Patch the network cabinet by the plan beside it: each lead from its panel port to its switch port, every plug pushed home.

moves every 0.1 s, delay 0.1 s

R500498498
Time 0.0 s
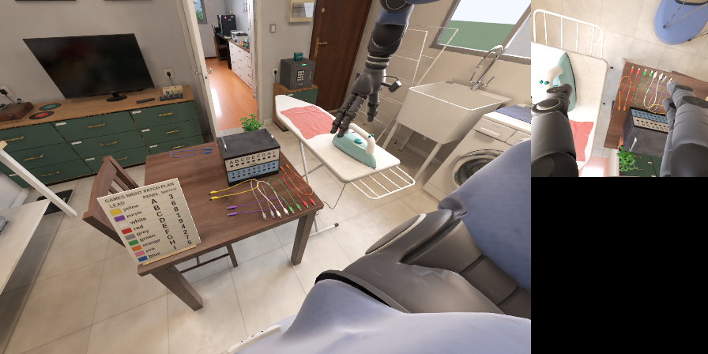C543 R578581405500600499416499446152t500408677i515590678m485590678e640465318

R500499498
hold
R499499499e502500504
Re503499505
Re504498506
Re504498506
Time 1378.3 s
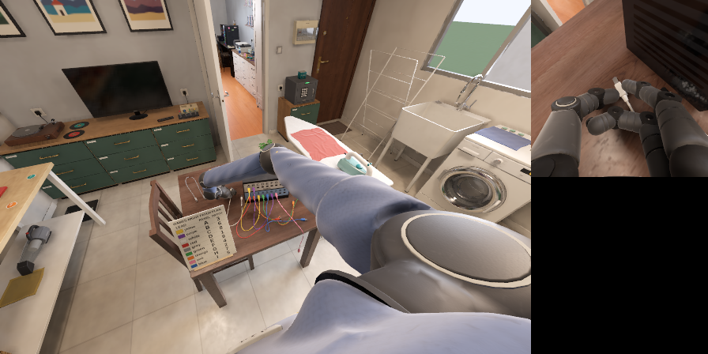C543 R438738465520570568586520454000t500488668i515512676m485475619e509608390

R503483489499496507500
R505477483498495510500
R508472478498494512500
R508469475498493513500
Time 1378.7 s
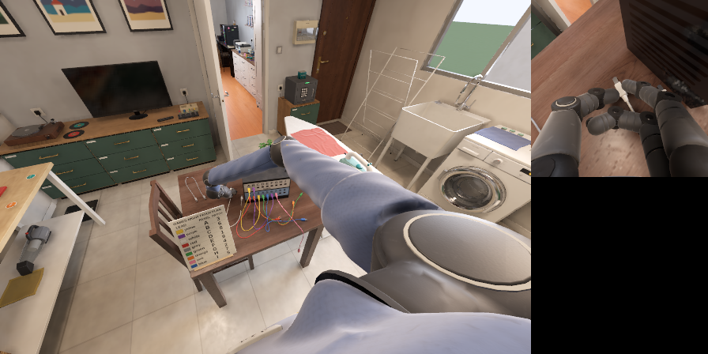C543 R439731460509573568586529459000t500488668i515512676m485475619e526599397

R510469473497494512500
R512470472497495511500
R515473471498496508500e542479506
R518475471499497504500
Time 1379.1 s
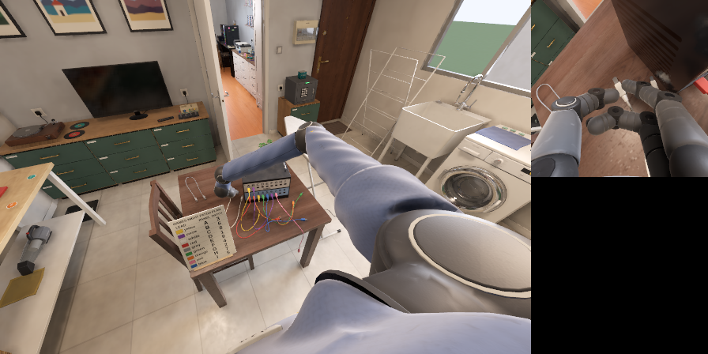C543 R443718449491575566584541464000t500488668i515512676m485475619e547589401

R518477471499498503500
R520478471499499502500
R521479471499499502500
R522480471499499502500
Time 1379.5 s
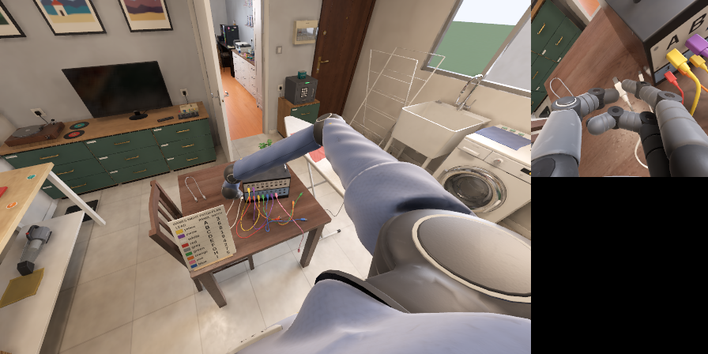C543 R451709437486575565583545466000t500488668i515512676m485475619e560584402

R525483472499499504500
R528486473499499506500
R532492475499500509500e553488491
R534497478498500511500
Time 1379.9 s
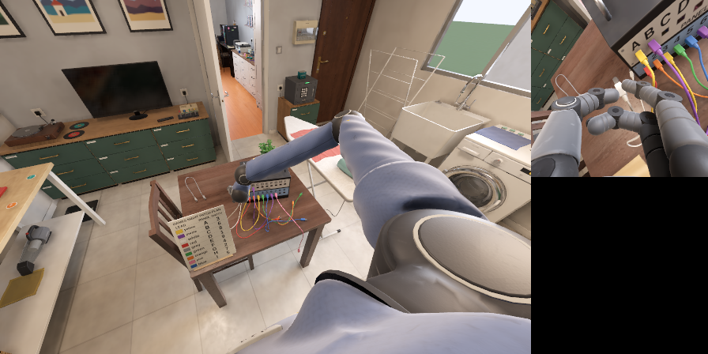C543 R462703425480575563580550466000t500488668i515512676m485475619e579580399

R537501482498500513500
R539503487498499514500
R540505495498499513500
R539506503498499512500
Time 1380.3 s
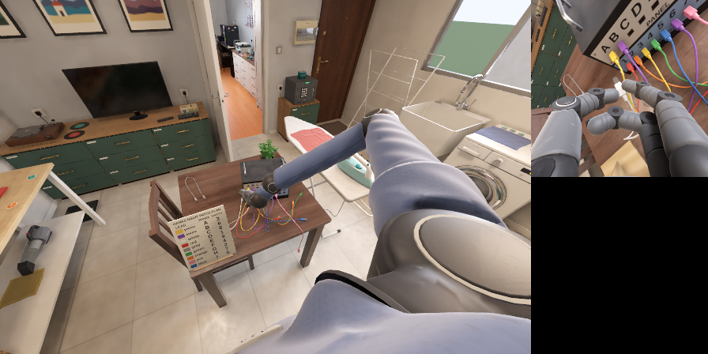C543 R477704419468572561570562464000t500488668i515512677m485475619e603577391

R532508510498499516500
R525508513497499522500e539503477
R518505514497499527500
R511504512496499531500
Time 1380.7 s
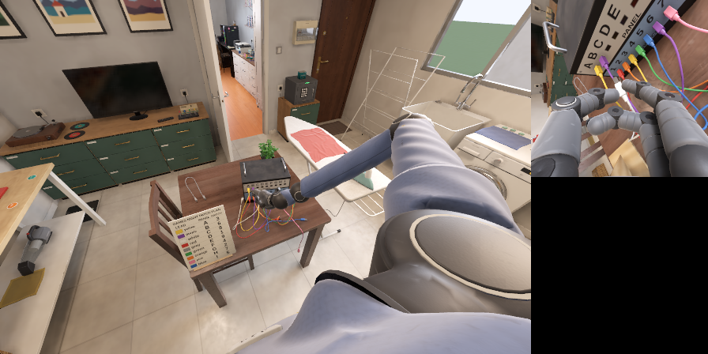C543 R488707424450565558552575460000t500489667i515512677m485475619e618578382

R507504512496499534500
R505503512496499534500
R503504511496500534500e490536496
R502505511496500533500e480544499
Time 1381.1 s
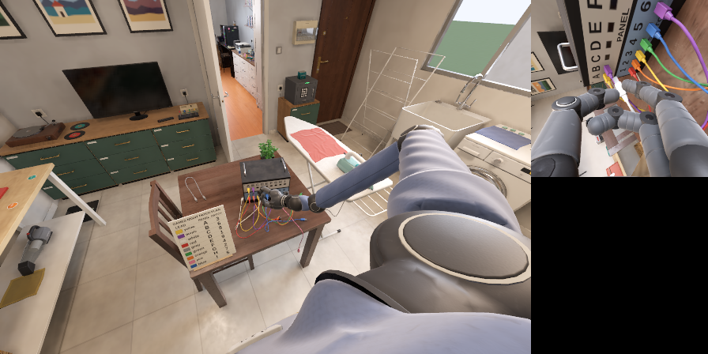C543 R490708429426540554513588454000t500489667i515513677m485475619e620589378

R498505515497500528500
R496506518498500522500
R496504514499500515500
R497502508500500509500
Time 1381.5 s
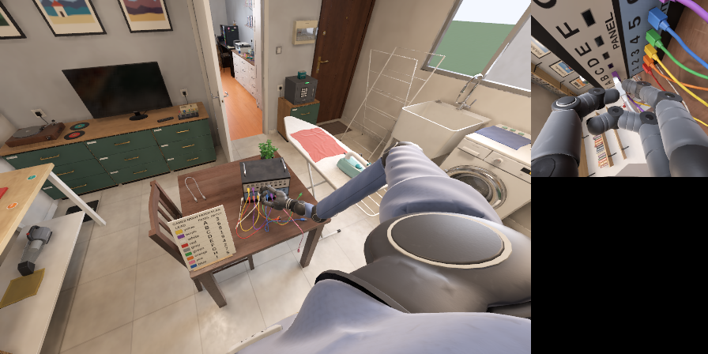C543 R489710436416514552482584449000t500489667i515513677m485475619e612604378

R498499503
R499499501501501502500
hold
hold
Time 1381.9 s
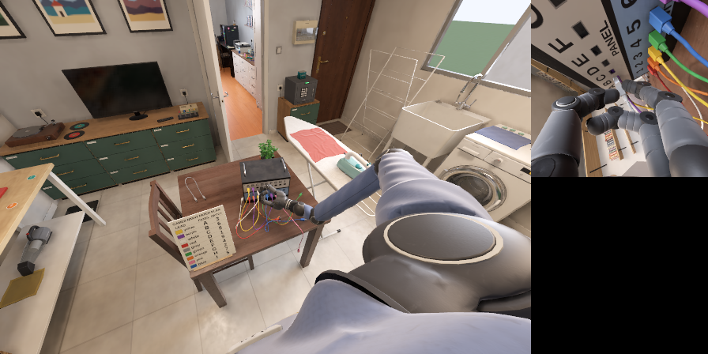C543 R489710438415509552477583449000t500489667i515513677m485475619e610607378

hold
hold
R499498501500500501500
R499498502
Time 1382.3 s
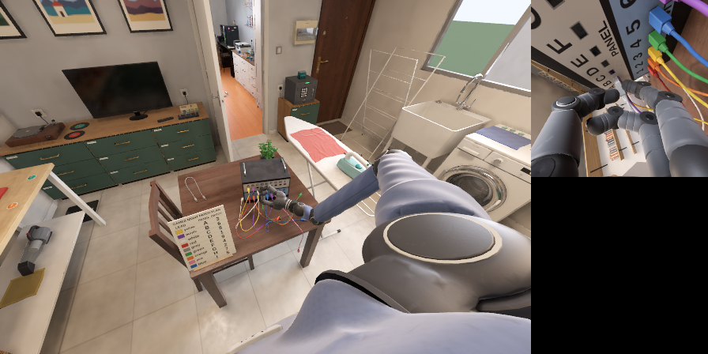C543 R489710438415508552476583449000t500489667i515513677m485475619e610607378

R499498503500500501500
R499498503500500501500
R499499503500499502500
R499498502
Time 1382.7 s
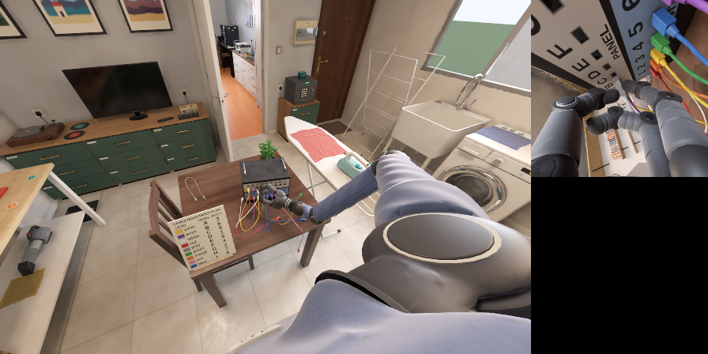C543 R488710440415506552475582449000t500489667i515513677m485475619e609608378

R499498501500500501500
hold
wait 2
R501498499
R502498500
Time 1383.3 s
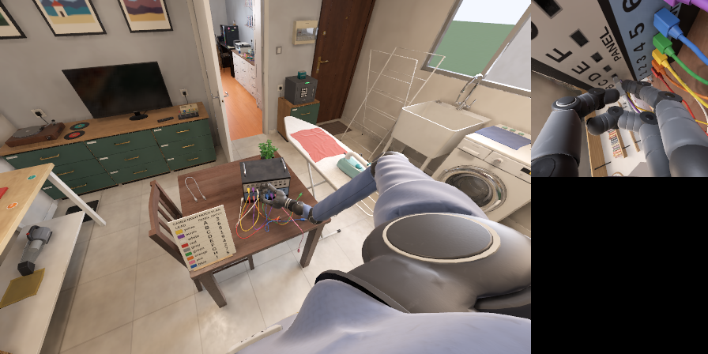C543 R488710440415506552474582448000t500489667i515513677m485475619e609609378

hold
R500498500
R500498500
hold
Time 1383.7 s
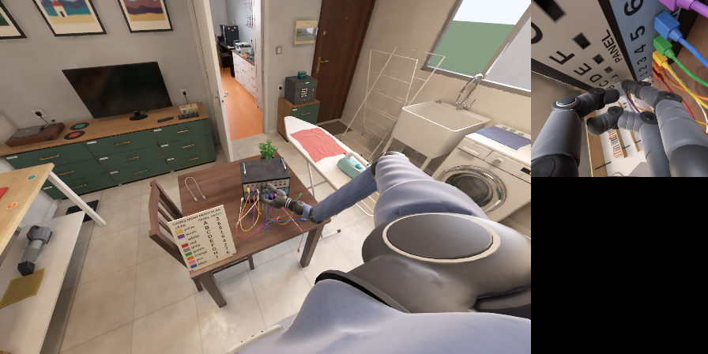C543 R489710441415506552474582449000t500489667i515513677m485475619e609609378

hold
hold
R499499499
R499499500
R499498500
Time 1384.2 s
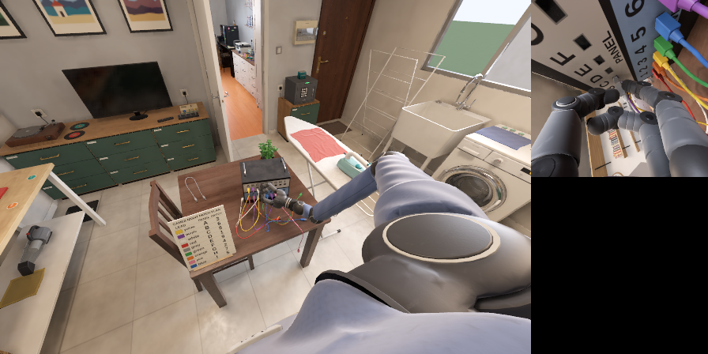C543 R489710441415506552474582449000t500489667i515513677m485475619e609609378

R499497500
R499498501
hold
R500499500
